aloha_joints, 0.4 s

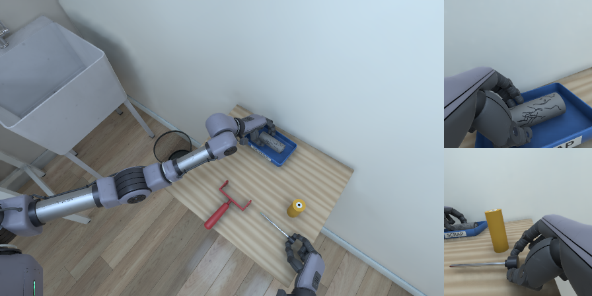R joints 64 0 40 60 -62 -12, 772 -66 20, -1 78 -62, 93 24 29, 8, tips 14 30 125, 22 62 126, 5 44 63, -12 43 56, -28 40 51. L joints 69 3 33 2 -47 32, 845 291 29, 37 -32 -87, -86 -46 -20, 39, tips 15 -20 124, 23 -74 125, 5 -74 125, -12 -42 56, -28 -40 51. Torso joints 273. Base. Camera 594 -72 802, 9 44 -89, 94 -34 -7
[1.202, 0.049, 0.572, 0.029, -0.815, 0.564, 0.41, 0.015, -0.020, 0.124, 0.023, -0.074, 0.125, 0.005, -0.074, 0.125, -0.012, -0.042, 0.056, -0.028, -0.040, 0.051, 1.115, -0.005, 0.692, 1.042, -1.090, -0.218, 0.09, 0.014, 0.030, 0.125, 0.022, 0.062, 0.126, 0.005, 0.044, 0.063, -0.012, 0.043, 0.056, -0.028, 0.040, 0.051, 0.273, 0.000, 0.000, 0.000]

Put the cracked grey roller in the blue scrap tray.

[1.207, 0.049, 0.577, 0.028, -0.826, 0.564, 0.41, 0.015, -0.020, 0.124, 0.023, -0.074, 0.125, 0.005, -0.074, 0.124, -0.011, -0.040, 0.066, -0.027, -0.038, 0.059, 1.116, -0.004, 0.690, 1.043, -1.090, -0.218, 0.00, 0.017, 0.043, 0.122, 0.021, 0.050, 0.122, 0.005, 0.045, 0.063, -0.012, 0.043, 0.056, -0.027, 0.040, 0.051, 0.273, 0.000, 0.000, 0.000]
